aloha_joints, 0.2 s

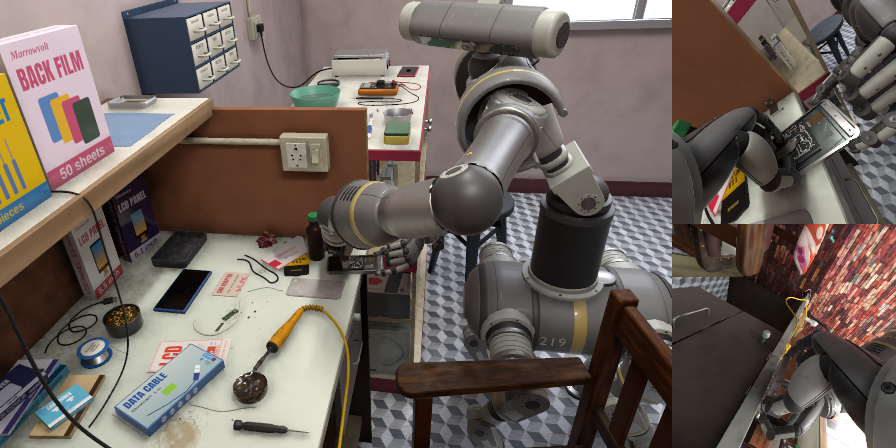R joints 39 -1 -72 113 -35 -45 -47, 479 241 756, 94 15 -31, -16 99 0, 40, tips 13 4 104, 13 74 105, 5 38 54, -8 36 49, -18 35 44. L joints -34 102 46 121 110 -39 -54, 551 249 754, 0 2 -100, -20 98 2, 12, tips 15 -22 91, 14 -57 91, 6 -37 62, -8 -34 55, -18 -32 50. Torso joints 92. Camera 370 1133 1386, 19 -84 -50, -98 -19 -6
[-0.588, 1.774, 0.808, 2.120, 1.922, -0.677, -0.949, 0.15, 0.015, -0.022, 0.091, 0.014, -0.057, 0.091, 0.006, -0.037, 0.062, -0.008, -0.034, 0.055, -0.018, -0.032, 0.050, 0.674, -0.021, -1.256, 1.971, -0.609, -0.783, -0.821, 0.49, 0.013, 0.004, 0.104, 0.013, 0.074, 0.105, 0.005, 0.038, 0.054, -0.008, 0.036, 0.049, -0.018, 0.035, 0.044, 0.092]

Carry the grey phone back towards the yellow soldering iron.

[-0.566, 1.763, 0.814, 2.131, 1.921, -0.701, -0.935, 0.16, 0.014, -0.022, 0.091, 0.014, -0.057, 0.092, 0.006, -0.037, 0.062, -0.009, -0.034, 0.055, -0.017, -0.033, 0.049, 0.674, -0.021, -1.257, 1.972, -0.608, -0.783, -0.822, 0.30, 0.012, 0.013, 0.104, 0.013, 0.065, 0.105, 0.005, 0.038, 0.054, -0.008, 0.035, 0.048, -0.017, 0.034, 0.045, 0.092]
